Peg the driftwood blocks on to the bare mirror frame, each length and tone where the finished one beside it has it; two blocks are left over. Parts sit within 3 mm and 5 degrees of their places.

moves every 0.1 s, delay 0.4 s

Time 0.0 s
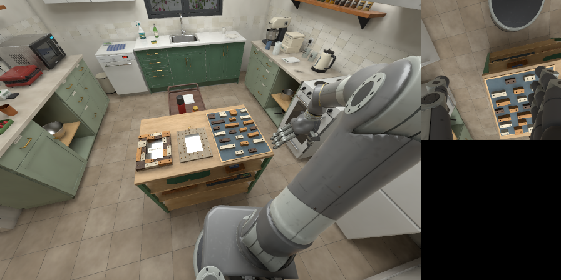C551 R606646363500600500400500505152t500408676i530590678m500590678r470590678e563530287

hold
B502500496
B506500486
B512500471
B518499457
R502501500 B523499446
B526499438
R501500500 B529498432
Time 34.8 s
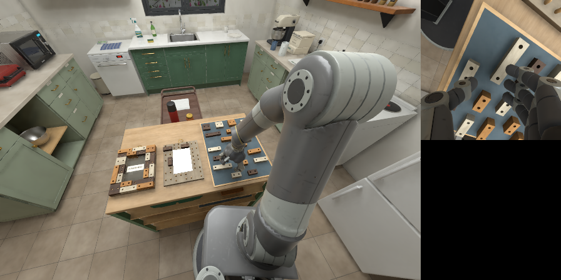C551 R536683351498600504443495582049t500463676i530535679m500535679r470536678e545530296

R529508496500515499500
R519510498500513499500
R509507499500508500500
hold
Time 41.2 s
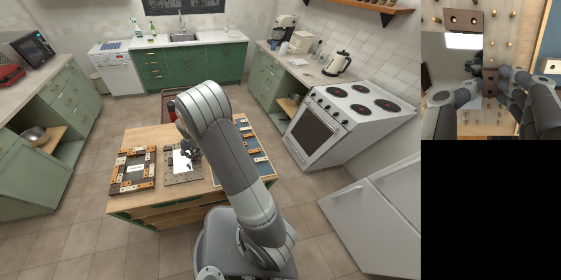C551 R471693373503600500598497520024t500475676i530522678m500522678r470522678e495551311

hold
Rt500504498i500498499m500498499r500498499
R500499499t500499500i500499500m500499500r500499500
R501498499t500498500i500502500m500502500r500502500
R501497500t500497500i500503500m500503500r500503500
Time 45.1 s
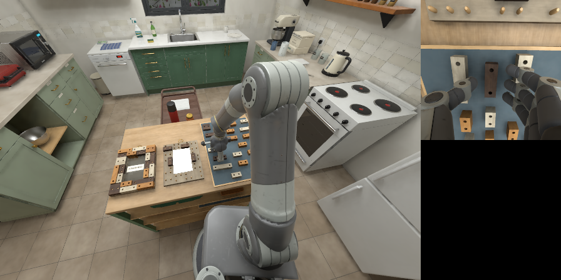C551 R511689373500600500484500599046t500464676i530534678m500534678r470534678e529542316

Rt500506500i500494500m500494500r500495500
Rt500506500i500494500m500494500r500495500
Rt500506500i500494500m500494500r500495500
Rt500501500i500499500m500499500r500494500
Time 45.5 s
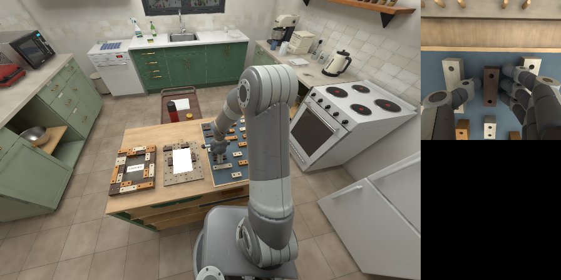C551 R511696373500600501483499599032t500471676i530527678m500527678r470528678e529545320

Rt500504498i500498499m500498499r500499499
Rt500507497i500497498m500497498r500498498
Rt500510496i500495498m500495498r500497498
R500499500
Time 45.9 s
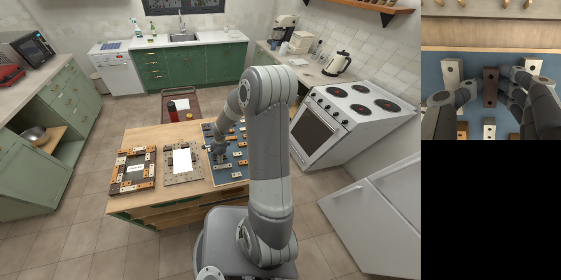C551 R511696373499600501483499599025t500474677i530522679m500522679r470523679e529545320

R500494500
R500488500500501500500
R499483500500507500500
R498482501500513500500
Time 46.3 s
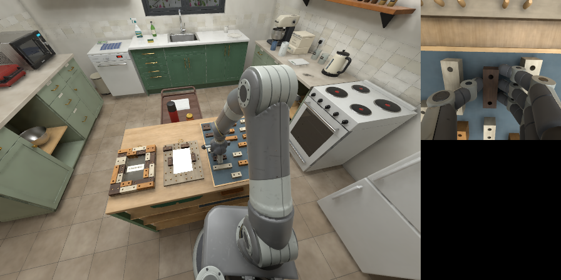C551 R511696373499600501483499599024t500475676i530522678m500522678r470523678e529545320

R495483502500516500500
R492485504500518500500
R488489505500519500500
R485493507500519499500
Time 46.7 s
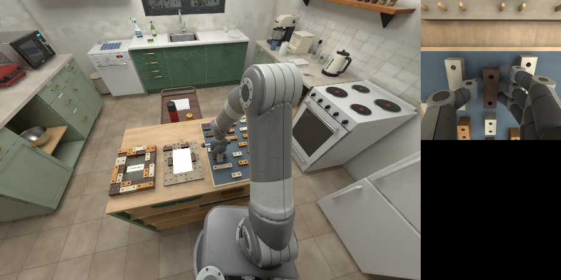C551 R511691373499600501490499600024t500475676i530522678m500522678r470523678e529541316

R484497508500519499500
R483498508500519500500
R483498508500518500500
R483498507500518500500
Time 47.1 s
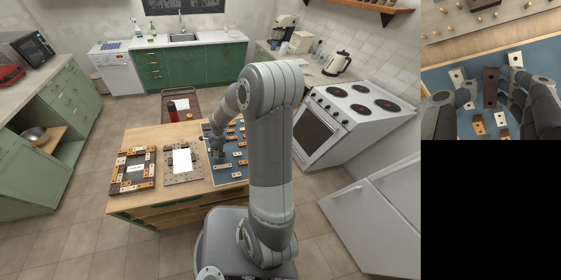C551 R507685375500600501518499598024t500475676i530522678m500522678r470523678e524540313

R484499507500519500500
R483499508501519500500
R484500508501519500500
R483500508500519500500
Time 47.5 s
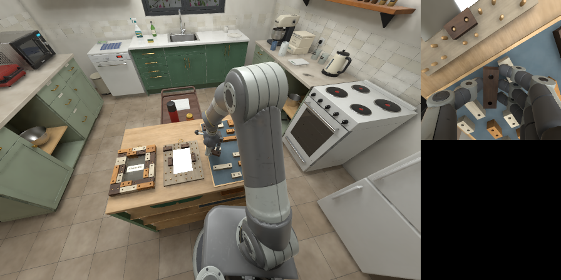C551 R499684378501600501545499589024t500475676i530522678m500522678r470523678e518542314

R483500508500518500500
R484501507500518500500
R483502507501519500500
R483502508501519500500
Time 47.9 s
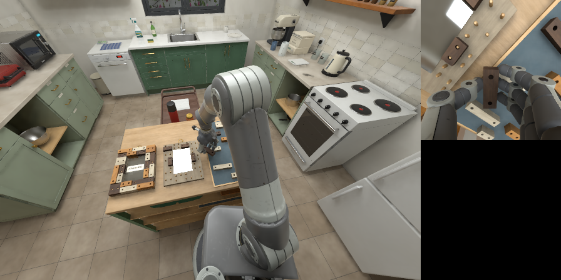C551 R492684382501600501570498572024t500475676i530522678m500522678r470523678e511545315

R483503507500519500500
R484503507500518500500
R486506507501516500500
R488508506501513500500
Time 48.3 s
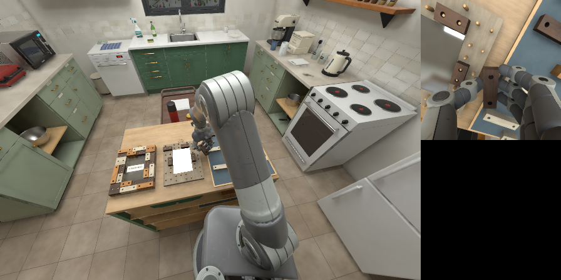C551 R484685385502600501587498549024t500475676i530522678m500522678r470523678e504549315

R493506503500508500500
R498502502
R500500500
hold
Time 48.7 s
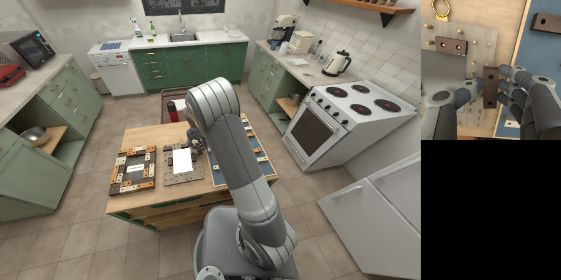C551 R478687388502600501597498524024t500475676i530522678m500522678r470523678e498553317

hold
hold
R499502500500501500500
R498505500
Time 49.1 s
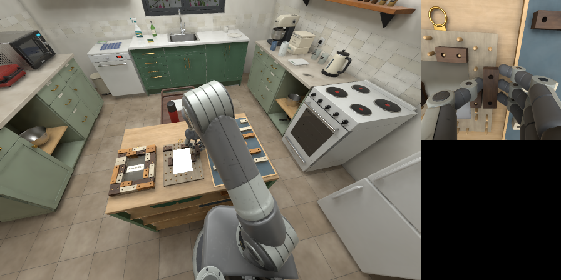C551 R477688389502600500598498520024t500475676i530522678m500522678r470523678e497554317

R498505500500501500500
R499504500
R500504499
R500506499
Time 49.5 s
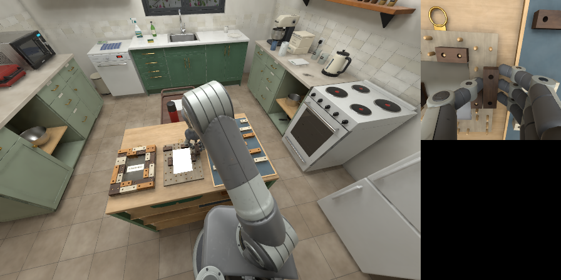C551 R476689389502600501598498519024t500475676i530522678m500522678r470523678e497554318

R500507500
R500506500
R500503500
hold
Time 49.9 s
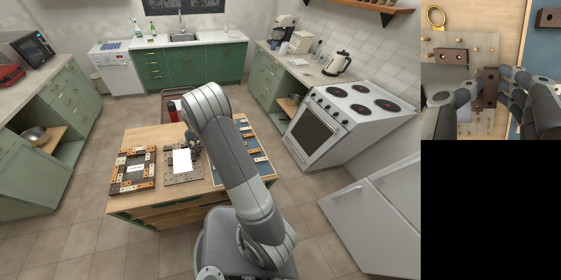C551 R476691389502600500598498518024t500475676i530522678m500522678r470523678e496556318

hold
R500499500t500506498i500496499m500496499r500497499
Rt500502500i500499500m500499500r500499500
R500498500t500499500i500501500m500501500r500501500
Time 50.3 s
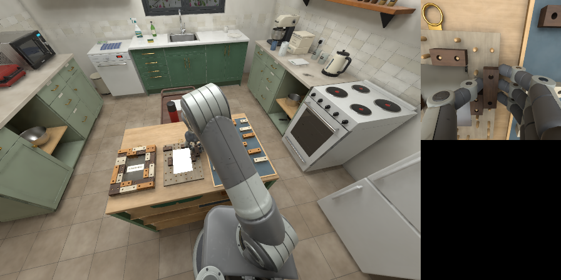C551 R476693389502600501598498518024t500475676i530522678m500522678r470523678e496556319

R500497500t500498500i500502500m500502500r500502500
R500493500t500497500i500503500m500504500r500504500
R501488501500499500500t500496500i500504500m500504500r500505500
R502484504500494500500t500488500i500512500m500512500r500512500
R503484509500488500500t500481500i500520500m500519500r500519500
R504488516500484500500t500478500i500522500m500522500r500521500
R506493521500483500500i500517500
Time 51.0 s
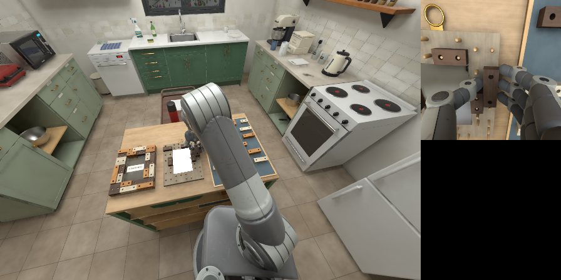C551 R476690389502600501598498519029t500472676i530524678m500525679r470526678e497555318

R507497522500483500500m500509499
R507498522500483500500i500504499
R507498522500483501500
R506499522500483501500
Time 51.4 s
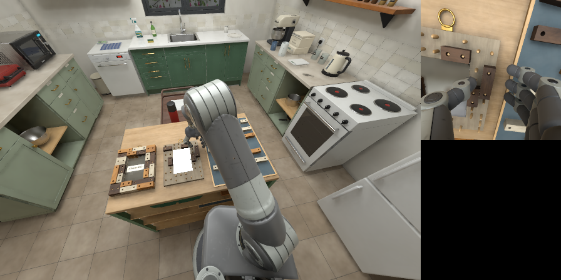C551 R477684394502600501593498537066t500455676i530544679m500545679r470545678e500555320

R506499523500483500500
R507500522500483500500
R506500522500483500500
R507500522501483500500
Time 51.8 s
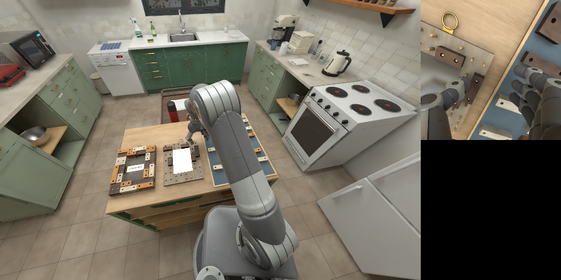C551 R480683404501600501580498560078t500448676i530550678m500550678r470550678e505558326

R506500522501483500500
R507500523500483500500
R507500523500483500500
R507501522500483501500
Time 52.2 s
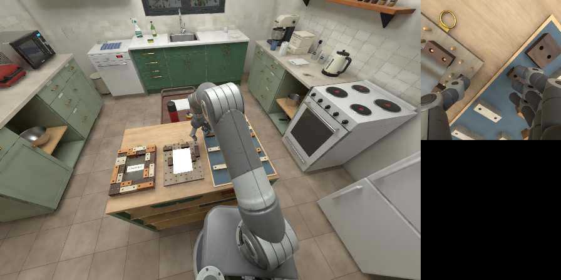C551 R483683414501600501561498579079t500448676i530550678m500550678r470550678e508564333

R506501522500483501500
R506501523501483500500
R506502522501483500500
R507503522500483500500
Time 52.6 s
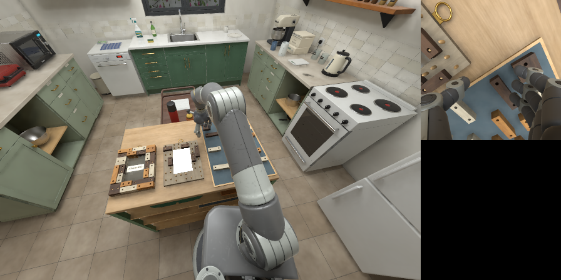C551 R486684424501600502538498592079t500448676i530550678m500550678r470550678e512571339

R507503522500483500500
R506505522501483500500
R505508518501484500500
R504510514500487500500
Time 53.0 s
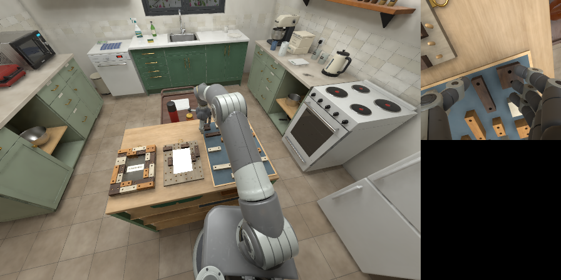C551 R488684433500600502513498599079t500448676i530550678m500550678r470550678e515580345

R503507509500493500500
hold
R500499499501500500500
hold
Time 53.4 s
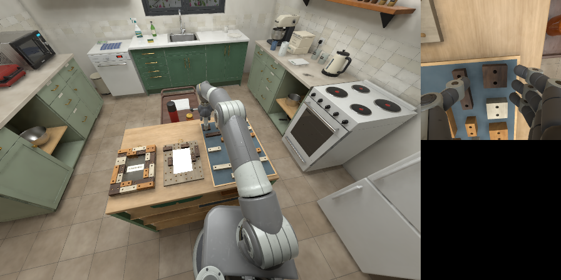C551 R491687442499600502487498599079t500448676i530550678m500550678r470550678e517591350

hold
hold
hold
R499499500
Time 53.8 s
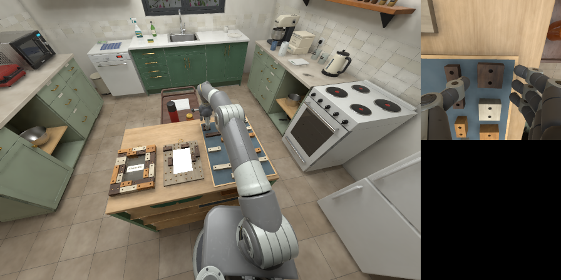C551 R491688443499600502483498599079t500448676i530550678m500550678r470550678e517592350

hold
hold
R500500500
hold
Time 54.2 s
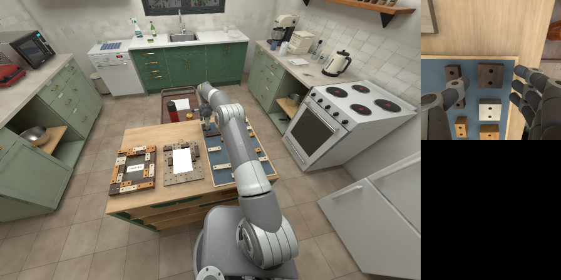C551 R491688443499600502484498599079t500448676i530550678m500550678r470550678e517592350

hold
R500510501t500505500i500495500m500495500r500495500
R501519501
R501521500i500495500m500495500r500495500
R500514500t500505500i500495500m500495500r500495500
R500507500t500505500i500495500m500495500r500495500
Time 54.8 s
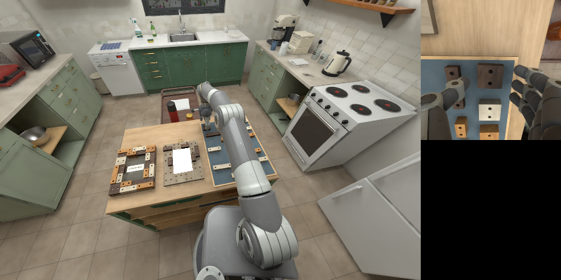C551 R491689444499600502484498599078t500448676i530550678m500550678r470550678e517593351

R500502500t500505500i500495500m500495500r500495500
Rt500505500i500495500m500495500r500495500
Rt500505500i500495500m500495500r500495500
Rt500505500i500495500m500495500r500495500
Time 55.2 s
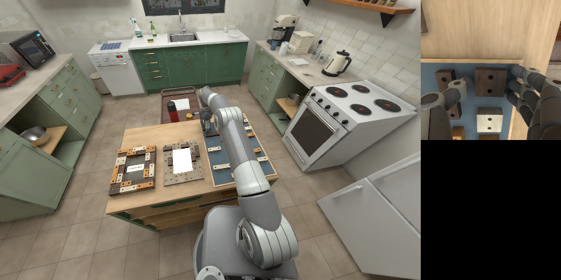C551 R491696444499600502484498599066t500454676i530544678m500544678r470543678e517597352

Rt500506499i500495500m500495500r500495500
Rt500501499i500500501m500500501r500499500
Rt500504499i500499500m500499500r500499500
R500499500t500507498i500498499m500498499r500497499
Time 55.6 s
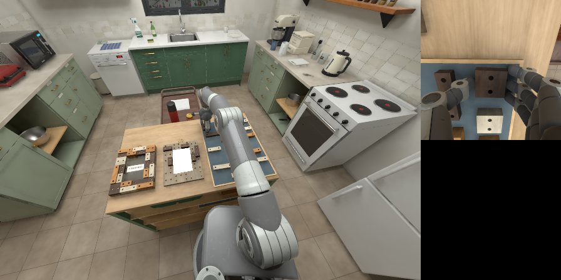C551 R491696444499600502484498599056t500459676i530538678m500538678r470538678e517597352

R500493500t500510498i500496499m500496499r500496499
R500486500
R498478496m500496499r500496499
R495474490t500508499i500496499
R488478477
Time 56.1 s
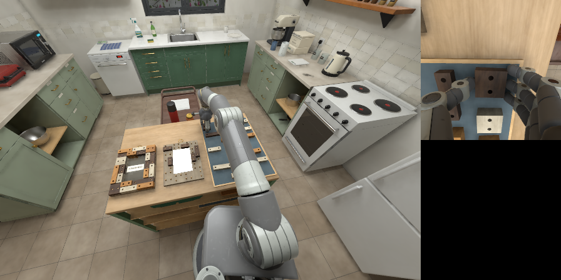C551 R491696444499600502484498599055t500460676i530538678m500538678r470537678e517596351

R482487463500499500500
R479493455
R477496453
R476499452
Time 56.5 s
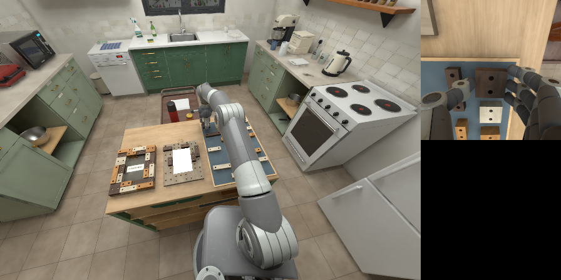C551 R489686441499600503484497599054t500460676i530538678m500538678r470538678e516585347

R476499451
R476499452e494475479
R476499452499499500500
R477499452
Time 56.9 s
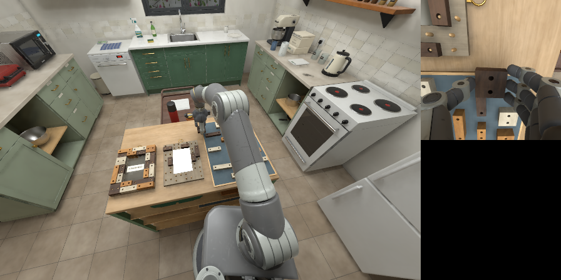C551 R480684421499600503483497598054t500460676i530538678m500538678r470537678e512567337

R476499452
R476499452
R476500452
R476500452
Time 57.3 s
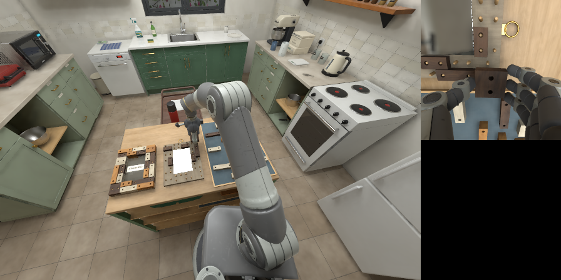C551 R469684400499600503482497598054t500460676i530538678m500538678r470537678e509556327

R476500452499499500500
R477500452
R477500452
R477501452
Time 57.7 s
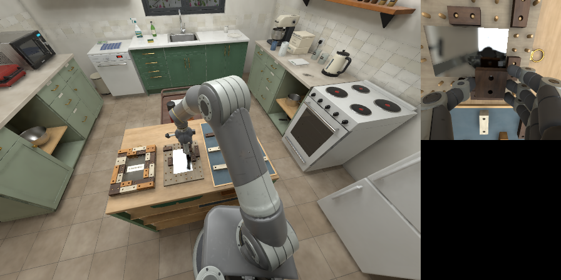C551 R458684379499600503482497598054t500460676i530538678m500538678r470537678e504549316

R476501453
R478503457499499500500
R481504462
R486507471
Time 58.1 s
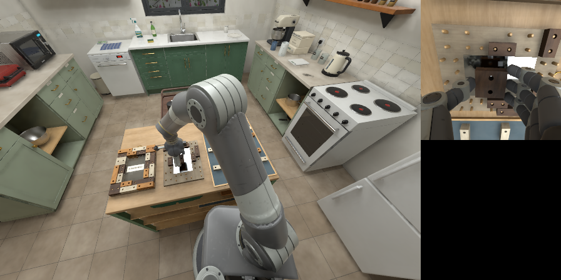C551 R448684357499600502481497598054t500460676i530538678m500538678r470537678e500545307

R491509481
R495507490
R499503497
hold
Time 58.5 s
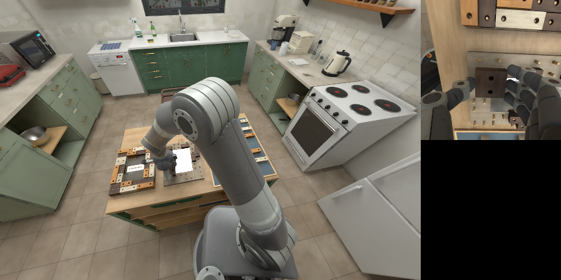C551 R439686339499600502480498598054t500460676i530538678m500538678r470537678e495544300

hold
hold
hold
R499502499501499499500
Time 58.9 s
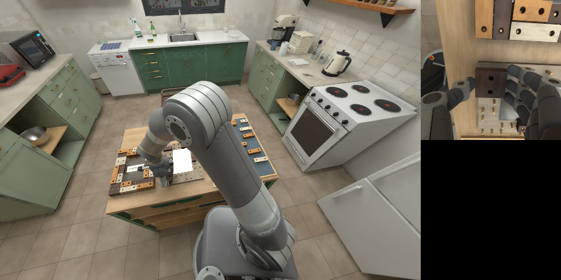C551 R437688336499600502480498598054t500460676i530538678m500538678r470537678e493545300

R498505498502499499500
R498507498
R500507500
R501506501
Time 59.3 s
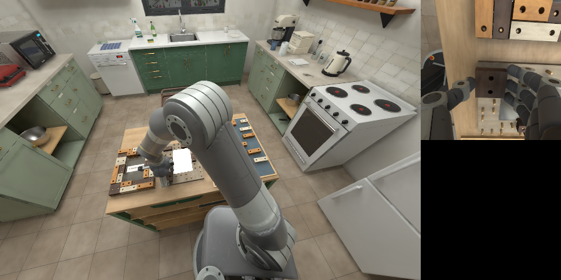C551 R437688335500600502480498598054t500460676i530538678m500538678r470537678e492545300

R500506500
R500506499
R500506500
R500504500
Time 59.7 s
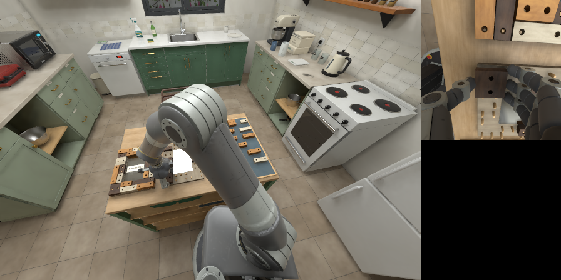C551 R437691335500600503480497598054t500460676i530538678m500538678r470537678e491546300

hold
hold
hold
Rt500504500i500498500m500498500r500498500
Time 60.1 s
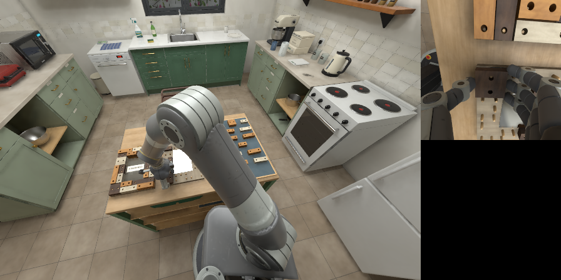C551 R436694335500600503480497598054t500460676i530538678m500538678r470537678e489548301

R500499500t500501500i500499500m500499500r500499500
R500498500t500499500i500502500m500502500r500502500
R500497500t500497500i500503500m500503500r500503500
R501493500t500496500i500504500m500504500r500504500
R502488501500499500500t500492500i500508500m500508500r500508500
R505482506500493500500t500490500i500510500m500510500r500510500
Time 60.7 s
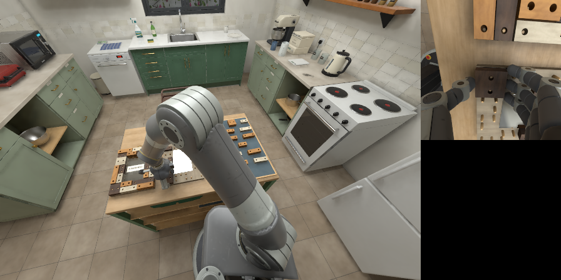C551 R436694335500600503480497598056t500459676i530538678m500538678r470538678e489547301

R510479514500487500500r500509500
R520484528500485500500
R528491540500485500500
R532497546500485500500
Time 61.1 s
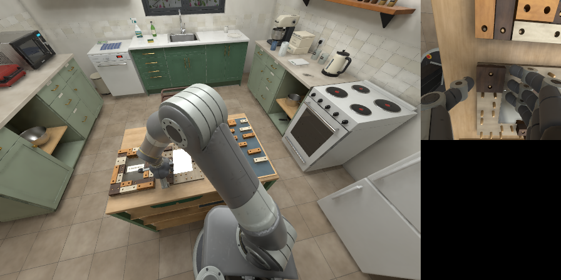C551 R437688336500600504475496597069t500453676i530545678m500545678r470545678e493545300

R532499546500485500500
R532499545500484500500
R532498545500484500500
R532499546500485500500
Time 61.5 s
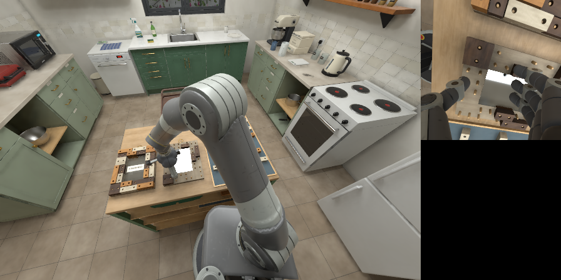C551 R448684352499600504453496588078t500448676i530550678m500550678r470550678e502543306

R531500546500485500500
R531499546501484500500
R532499545501484500500
R532500545501485500500
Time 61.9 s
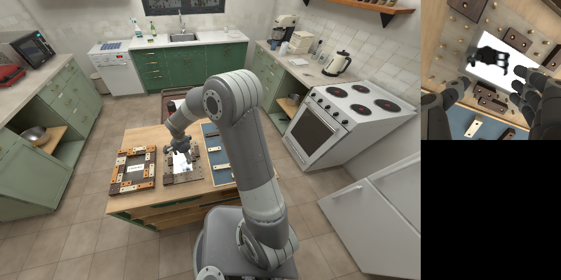C551 R462683372498600503434496575078t500448676i530550678m500550678r470550678e512546317

R532500546500485500500
R531500545500484500500
R532500545501484500500
R532500545501484500500
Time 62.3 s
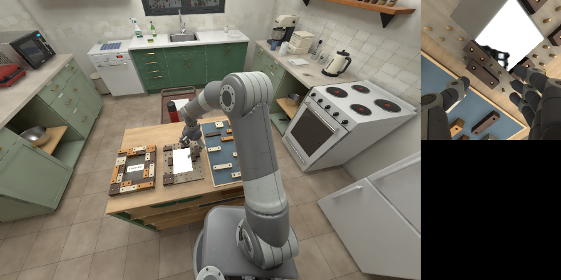C551 R476683392497600503418496557078t500448676i530550678m500550678r470550678e521552327

R532500545500485500500
R532500546500485500500
R532501546501484500500
R531501545501484500500
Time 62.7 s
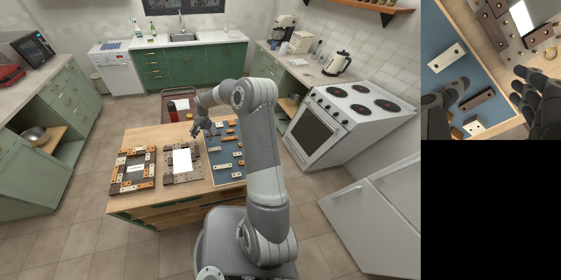C551 R490683412496600502406496535078t500448676i530550678m500550678r470550678e530561336

R530501544501485500500
R528503540501485500500
R523505535501484500500
R517508525501485500500
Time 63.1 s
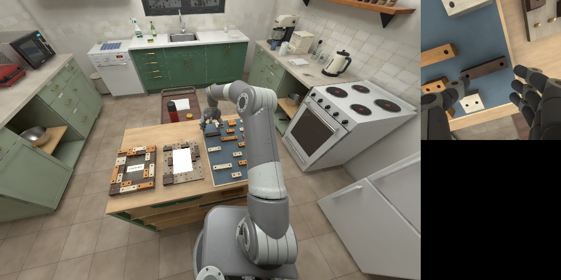C551 R504683432496600501401496512078t500448676i530550678m500550678r470550678e536575346

R511510516500487500500
R505506508501492500500
hold
hold
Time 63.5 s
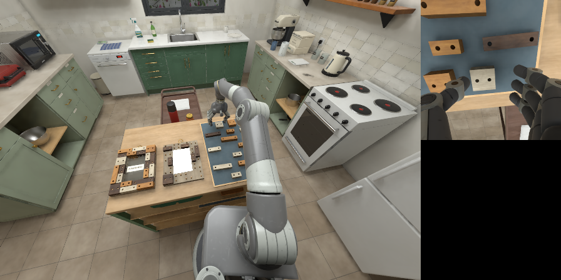C551 R515686447495600499401495488078t500448676i530550678m500550678r470550678e538593353

hold
R501511500499501500500t500504500i500496500m500496500r500496500
R502521499t500505500i500495500m500495500r500495500
R501523499m500495500
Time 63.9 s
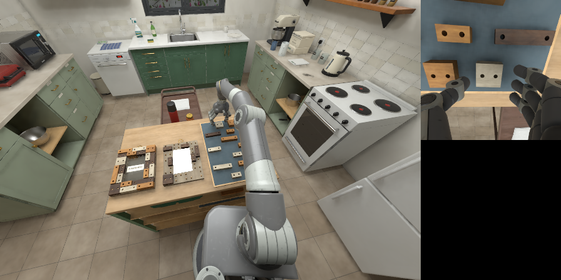C551 R516687449495600500402495481078t500448676i530550678m500550678r470550678e537597354

R500515500t500505500i500495500m500495500r500495500
R500508499t500505500i500495500m500495500r500495500
Rt500505500i500495500m500495500r500495500
Rt500505500i500495500m500495500r500495500
